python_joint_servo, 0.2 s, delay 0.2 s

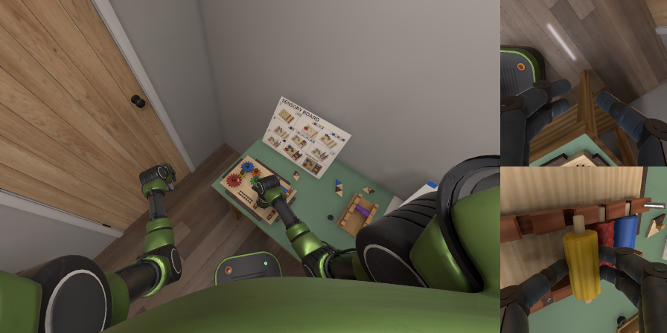R joints -15 -6 86 9 -87 65, 416 -176 72, 27 -40 -88, 57 -67 48, 27, tips 0 -22 145, 12 22 146, -12 22 146. L joints 12 6 79 12 -46 161, 559 303 117, 0 0 -100, 100 -3 0, 27, tips 0 22 145, 12 -22 146, -12 -22 146. Torso joints 837. Base. Camera 98 -10 1025, 48 -8 -87, -16 -99 0
right.servo_j([-0.269, -0.112, 1.501, 0.163, -1.512, 1.139])
right.gripper.move(0.027)
right.move_thumb(0.000, -0.022, 0.145)
right.move_index(0.012, 0.022, 0.146)
right.move_middle(-0.012, 0.022, 0.146)
left.servo_j([0.203, 0.104, 1.374, 0.209, -0.801, 2.815])
left.gripper.move(0.027)
left.move_thumb(0.000, 0.022, 0.145)
left.move_index(0.012, -0.022, 0.146)
left.move_middle(-0.012, -0.022, 0.146)
torso.move(0.837)
base.move(0.000, 0.000, 0.000)

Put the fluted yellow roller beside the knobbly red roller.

right.servo_j([-0.269, -0.091, 1.412, 0.164, -1.447, 1.130])
right.gripper.move(0.013)
right.move_thumb(0.000, -0.010, 0.141)
right.move_index(0.012, 0.011, 0.143)
right.move_middle(-0.012, 0.012, 0.143)
left.servo_j([0.203, 0.104, 1.375, 0.209, -0.801, 2.815])
left.move_index(0.012, -0.021, 0.146)
left.move_middle(-0.012, -0.021, 0.147)
